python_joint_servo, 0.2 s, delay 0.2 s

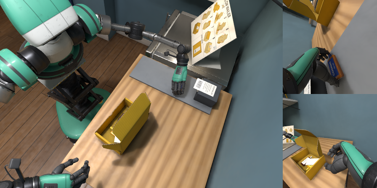R joints 66 76 -37 89 131 -63 -2, 551 -301 1045, -8 74 -66, 94 28 20, 28, tips 15 25 124, 21 68 125, 4 68 125, -12 69 122, -28 71 109. L joints 69 50 -38 70 93 -74 -85, 655 324 880, 42 4 -90, -12 99 -1, 94, tips 13 12 123, 21 -102 124, 4 -92 125, -12 -91 121, -27 -93 108. Torso joints 174. Base. Camera 742 -258 1724, -24 42 -87, 80 59 6
right.servo_j([1.148, 1.318, -0.640, 1.555, 2.288, -1.097, -0.028])
right.gripper.move(0.028)
right.move_thumb(0.015, 0.025, 0.124)
right.move_index(0.021, 0.068, 0.125)
right.move_middle(0.004, 0.068, 0.125)
right.move_ring(-0.012, 0.069, 0.122)
right.move_little(-0.028, 0.071, 0.109)
left.servo_j([1.198, 0.870, -0.655, 1.227, 1.621, -1.295, -1.488])
left.gripper.move(0.094)
left.move_thumb(0.013, 0.012, 0.123)
left.move_index(0.021, -0.102, 0.124)
left.move_middle(0.004, -0.092, 0.125)
left.move_ring(-0.012, -0.091, 0.121)
left.move_little(-0.027, -0.093, 0.108)
torso.move(0.174)
base.move(0.000, 0.000, 0.000)

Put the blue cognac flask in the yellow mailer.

right.servo_j([1.147, 1.319, -0.640, 1.555, 2.289, -1.097, -0.029])
right.move_index(0.020, 0.068, 0.125)
right.move_little(-0.027, 0.071, 0.109)
left.servo_j([1.222, 0.869, -0.653, 1.227, 1.619, -1.318, -1.474])
left.gripper.move(0.096)
left.move_thumb(0.014, 0.023, 0.116)
left.move_index(0.022, -0.113, 0.120)
left.move_middle(0.004, -0.111, 0.122)
left.move_ring(-0.012, -0.107, 0.120)
left.move_little(-0.028, -0.105, 0.102)
